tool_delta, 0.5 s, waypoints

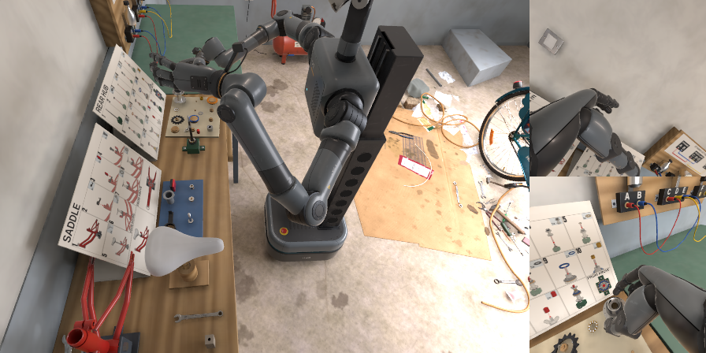R -322 841 1159, -33 78 -53, -76 11 64, 28, tips 17 16 124, 26 76 125, 6 44 75, -13 40 67. L -190 434 697, -45 16 88, 89 8 44, 96, tips 17 13 122, 29 -106 123, 6 -107 125, -18 -107 121. Base. Camera 1754, 5 79 61, 100 -7 0

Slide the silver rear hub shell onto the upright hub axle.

R494517498497503505501t500499500i500500500m500500501r500500500 L500500500m500500500 B500500500
